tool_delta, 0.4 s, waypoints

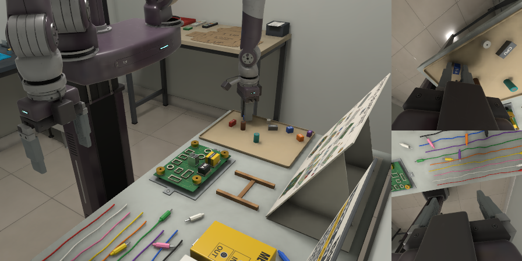R -264 362 560, 0 100 1, -57 1 -82, 94. L 172 581 1122, 0 100 0, 23 0 -97, 25. Base. Camera 606, -1 50 87, 100 2 0

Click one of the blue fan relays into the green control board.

R500500500 L500500496500500500475 B500500500
